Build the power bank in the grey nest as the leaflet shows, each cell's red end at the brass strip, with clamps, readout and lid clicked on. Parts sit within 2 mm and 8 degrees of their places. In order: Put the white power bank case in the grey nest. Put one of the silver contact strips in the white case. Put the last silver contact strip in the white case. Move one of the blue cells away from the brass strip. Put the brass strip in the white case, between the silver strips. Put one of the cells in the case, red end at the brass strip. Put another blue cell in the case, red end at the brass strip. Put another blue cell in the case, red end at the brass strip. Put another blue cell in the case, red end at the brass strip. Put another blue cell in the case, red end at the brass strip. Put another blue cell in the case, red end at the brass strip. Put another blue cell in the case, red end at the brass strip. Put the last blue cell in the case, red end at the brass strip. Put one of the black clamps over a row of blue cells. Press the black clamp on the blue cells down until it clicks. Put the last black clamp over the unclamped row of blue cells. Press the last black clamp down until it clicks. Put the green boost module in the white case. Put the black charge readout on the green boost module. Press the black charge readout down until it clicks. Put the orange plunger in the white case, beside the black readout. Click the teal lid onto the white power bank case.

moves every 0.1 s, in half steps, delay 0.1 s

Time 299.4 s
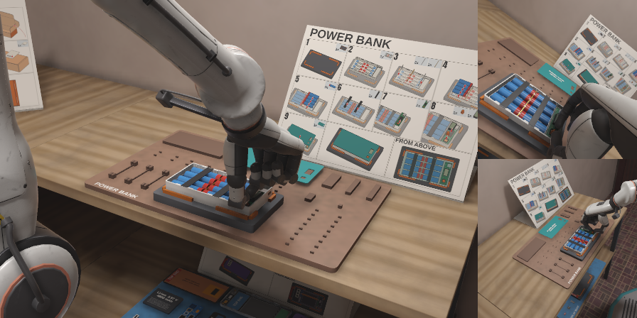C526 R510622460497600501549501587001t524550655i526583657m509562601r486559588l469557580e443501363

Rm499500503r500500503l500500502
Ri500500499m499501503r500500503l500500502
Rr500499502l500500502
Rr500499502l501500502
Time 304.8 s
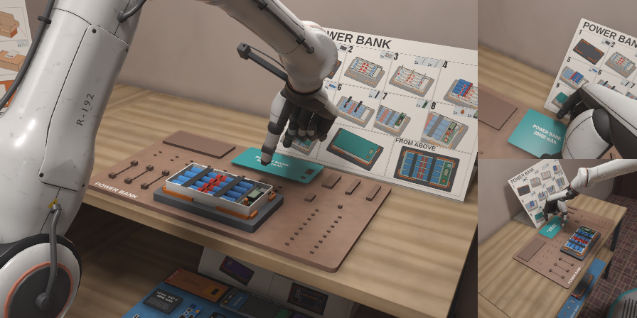C526 R527620514474596513549502587052t522516677i521617678m509562606r486558593l470555584e474514401

R500506500
hold
R499500498
hold
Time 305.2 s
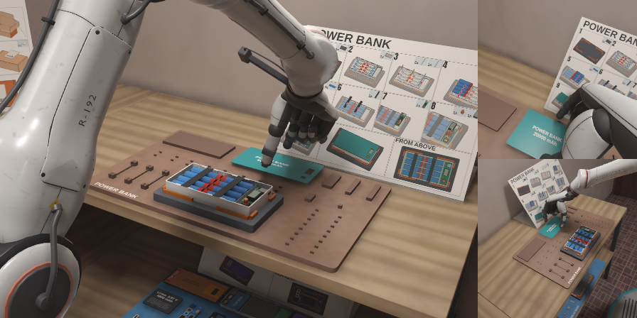C526 R527621514474596514549501587052t522516677i521617678m509562606r486558593l470555584e474514402

hold
R499502498
R499506498
R499512498
R499514498
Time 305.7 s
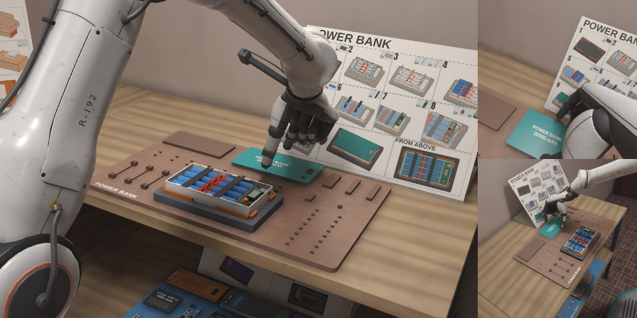C526 R527622514474596514549501587052t522516677i521617678m509562606r486558593l470555584e474515402

R499512498
R499508498
R499504498
hold
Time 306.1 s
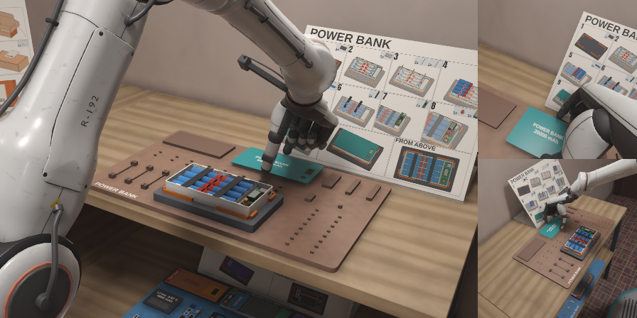C526 R527625514474596514549501587052t522516677i521617678m509562606r486558593l470555584e475515403

hold
Rt500503500i500498500
Rt500505500i500495500
Rt500505500
Rt500505500i500495500
Rt500504500i500495500
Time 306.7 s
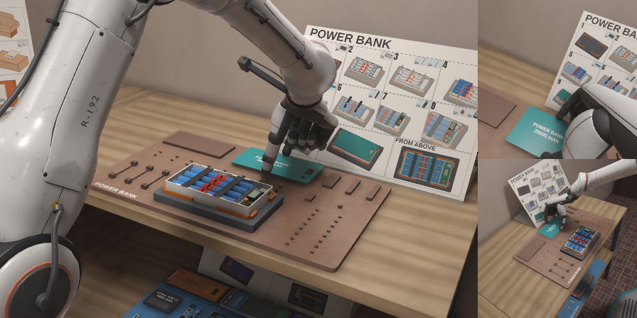C526 R527625514474596514549501587046t522520677i521613678m509562606r486558593l470555584e475515403

Rt500504500i500495500
Rt500504500i500495500
Rt499500500i500499500
Rt500504499i500495499m500500498r500500499l500500499
Ri500494499m500499495r500500496l500500496
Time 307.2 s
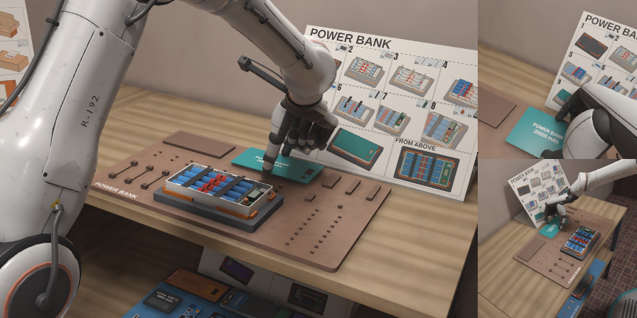C526 R527625514474596514549501587042t521522677i521609678m509562605r486557593l470555584e475515403

hold
Rt500505500m500500495r500500496l501501496
Rm500500495r500500496l501501497
Rr499500496l500501497
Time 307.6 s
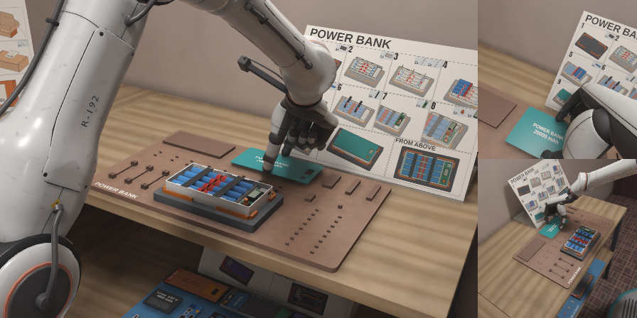C526 R527625514474596514549501587042t521522677i521609678m509561598r486557588l470556579e475515403

Rm500501496r499501497l500501497
hold
R497496499r500502498
R496486495
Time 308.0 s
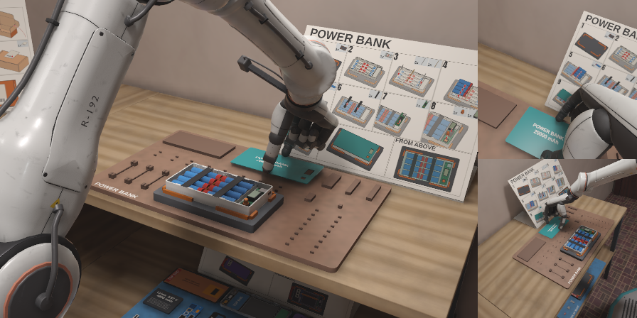C526 R527625514474596514549501587042t521522677i521609678m509562595r486558585l470557576e475515403

R492470490
R483454476
R471444461
R457450445
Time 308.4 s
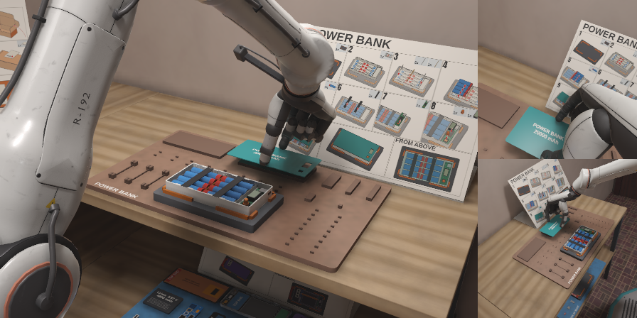C526 R523616509474596515550500587042t521522677i521609678m509562595r486559584l470557576e470511396

R447462434
R441480425
R441492423
R440498422
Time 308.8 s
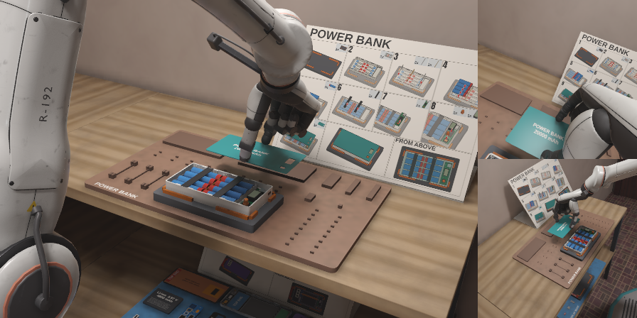C526 R511611494475596515550499587042t521522677i521609678m509562594r486559584l470557576e458504382

R441498425
R448500432
R453500440
R467500456
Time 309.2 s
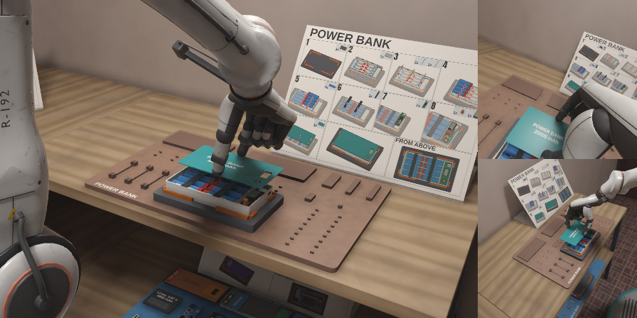C526 R500611480475596515550499587042t521522677i521609678m509562594r486559584l470557576e447501368

R480500473
R492500488
hold
hold
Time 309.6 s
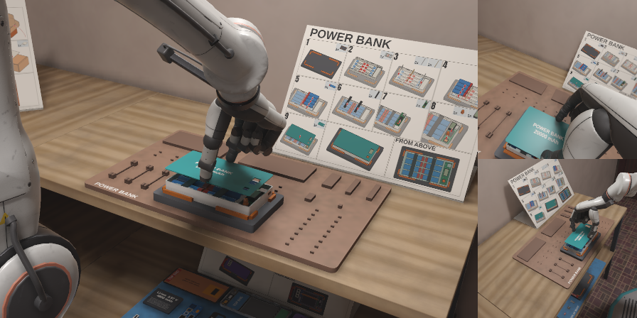C526 R497611476474596515550500587042t521522677i521609678m509562594r486559584l470557576e445501365

R500504500499500498500
R498508501499500496500
R498514501499500496500
R500516500
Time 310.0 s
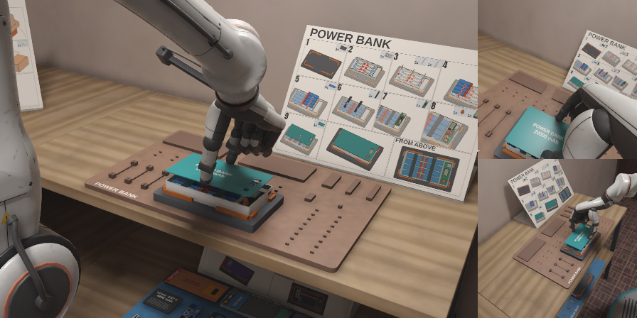C526 R497613476476596514549500587042t521522677i521609678m509562594r486559584l470557576e445501366

R499516498
R499512498
R499510498
R501506497i501495500
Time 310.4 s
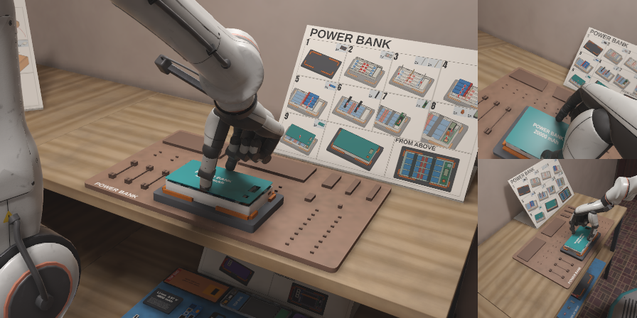C526 R497616476476596513549500587042t521522677i521609678m509562594r486559584l470557576e446501367

Rt500503500i501497500m500500502r500500502l501500502
R500500500t500500499i500501500m500499507r500499503l500500504
Rt500498500i500503500m500500509r500496506l500499504
Ri500504500m500500508r500497505
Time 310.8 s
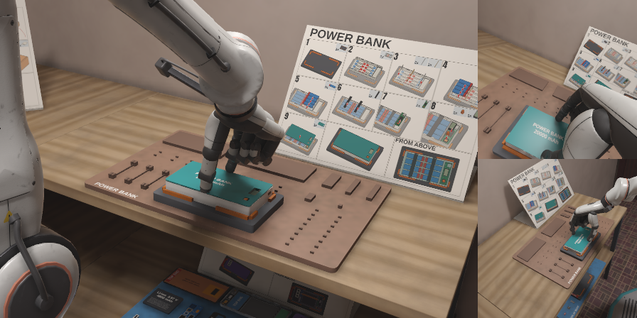C526 R497617476476596514550500587042t521522676i521610678m509562601r486557588l469557580e446501367

Rt500498500r500498504l500500502
Rr500500503l500500502
Rt500499500r500501502l500500502
Rr500501502l501500502
Rr500501501l501500502
hold
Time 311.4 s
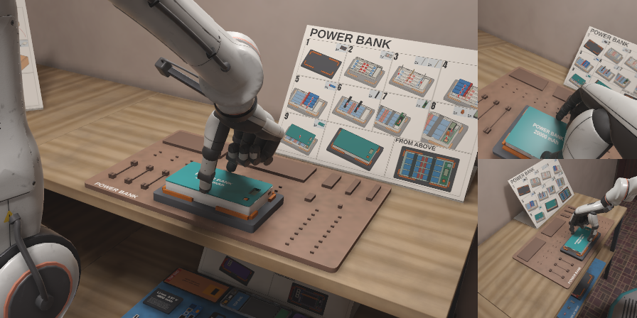C526 R497617476476596514550500587046t521520677i521613678m509562605r486557594l470556584e446501367

Rl500499501
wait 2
R499500498
R499504498
R499508498
R499512498
R499516498
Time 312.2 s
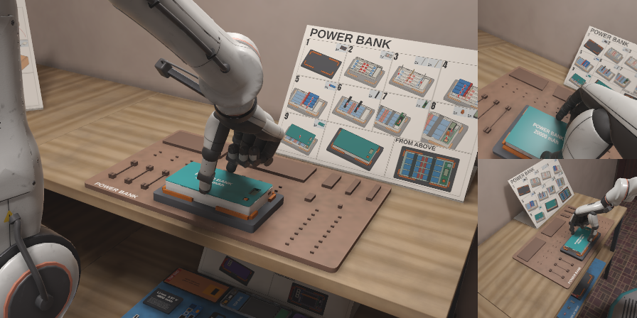C526 R497617476476596514550500587046t522520676i522613678m509562605r486557594l469556584e447501368

R499520498t499501500
R497526499
R497528499i499500500
R496530499t497501501
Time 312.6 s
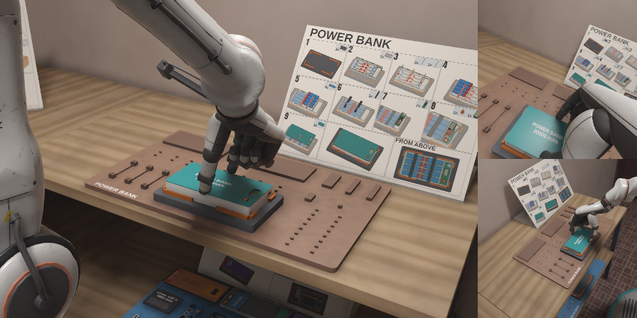C526 R498618476476596513550501587046t524520676i522613678m509562605r486557594l469556584e448501369

Rt496502501
R493530498t495502501
Ri498500500
Rt494502501
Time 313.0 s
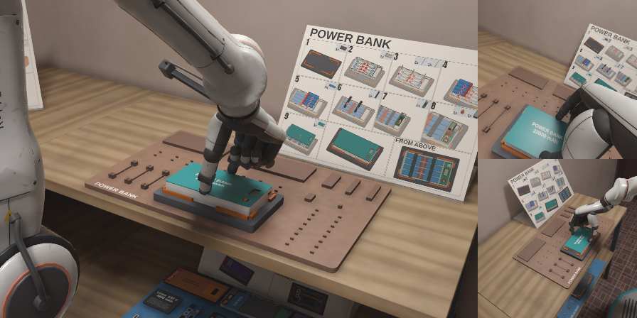C526 R498618476475596513549501587046t524520676i522613678m509562605r486557594l469556584e448501369

Rt493502501
hold
Rt493502500i498500500
Rt492502500
hold
R494528500t491502500
R496520499
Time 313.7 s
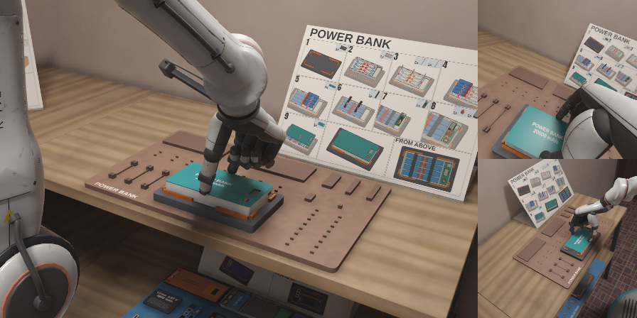C526 R498618476475596512550502587046t523520677i522613678m509562605r486557594l469556584e448502369

R495508498
R496484499t491502500i498499500
R496456499502500495500t492498499i499503500
R496434501496500489500t498490499i500509500
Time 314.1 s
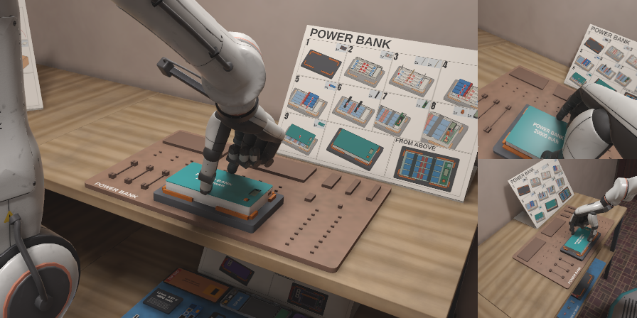C526 R497615476476596513550501587044t515522677i520613678m509562605r486557594l469556584e445502366

R496428501491500482500t505487500i501511500
R495434504487500477500t507490500
R495440504486498478500i501503500
R495454504486498479500
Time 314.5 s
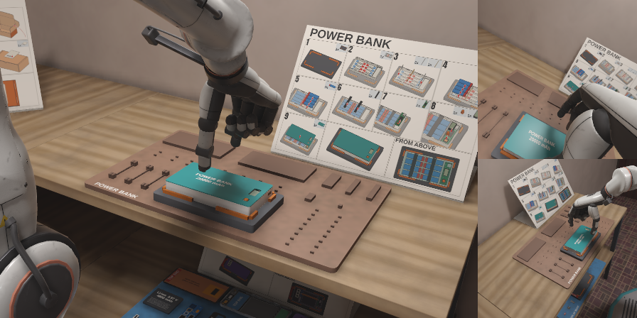C526 R497601476489599506550500587063t520509677i521624678m509562605r486557594l469556584e441502358

R497468503489500483500
R501482502494500489500
hold
hold
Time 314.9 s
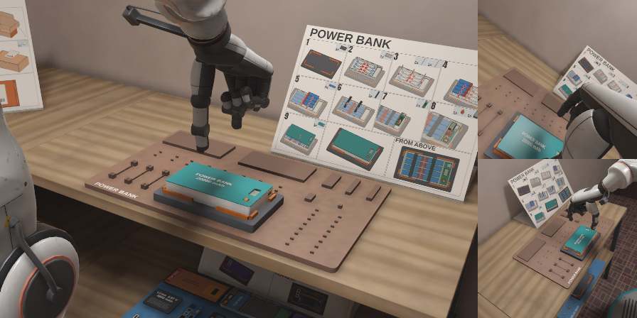C526 R497595477499600500550500587063t521508676i521624678m509562605r486557594l469556584e441502357

hold
hold
hold
hold
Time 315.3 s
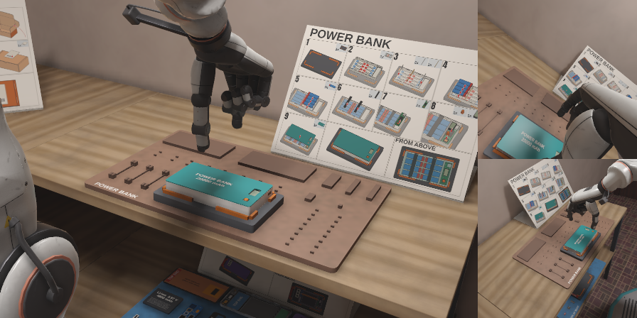C526 R497595477499600500549501587063t521508676i521624678m509562605r486557594l469556584e441502357

hold
hold
hold
hold
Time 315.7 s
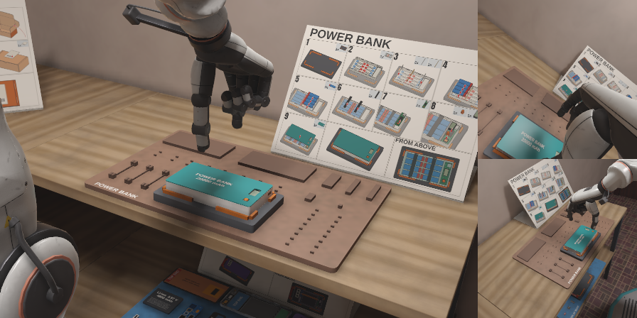C526 R497595477499600500549501587063t521508676i521624678m509562605r486557594l469556584e441502357

done
